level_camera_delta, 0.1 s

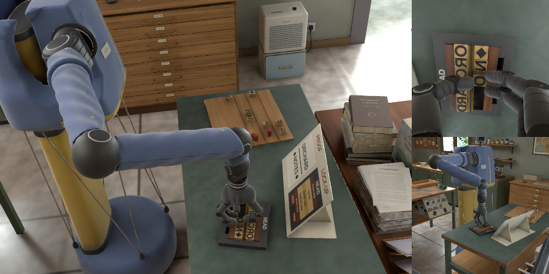R 25 1246 1031, 0 100 0, -98 0 17, 18, tips 0 -22 159, 15 19 160, -15 19 160. Camera 1289, -5 64 77, 100 7 0

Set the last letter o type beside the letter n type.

R500506498500500500485t500503499i500497499m500499500
